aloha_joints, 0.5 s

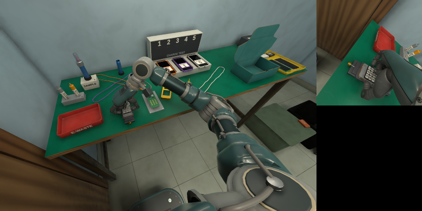R joints 56 33 -47 103 86 -85 -33, 484 -11 20, -1 0 -100, -1 100 0, 30, tips 16 16 107, 16 78 107, 6 44 74, -10 40 66, -22 39 59. Torso joints 537. Camera 126 -30 454, 60 -23 -76, -35 -94 0
[0.977, 0.575, -0.826, 1.802, 1.506, -1.489, -0.570, 0.31, 0.016, 0.016, 0.107, 0.016, 0.078, 0.107, 0.006, 0.044, 0.074, -0.010, 0.040, 0.066, -0.022, 0.039, 0.059, 0.537]

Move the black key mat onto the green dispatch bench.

[0.976, 0.575, -0.827, 1.804, 1.505, -1.488, -0.568, 0.22, 0.017, 0.021, 0.106, 0.017, 0.071, 0.107, 0.007, 0.044, 0.075, -0.010, 0.040, 0.067, -0.021, 0.039, 0.059, 0.537]
